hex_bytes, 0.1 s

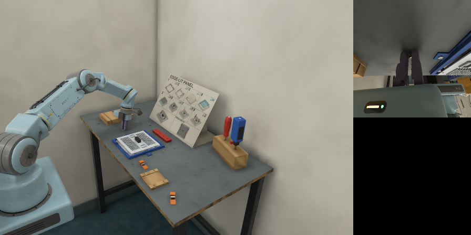R -263 667 1241, -12 98 -18, 82 0 -57, 8. Base. Camera 1481, 2 43 90, 100 -4 0

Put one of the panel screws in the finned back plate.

7F18007C180C81A81BFEB800800800
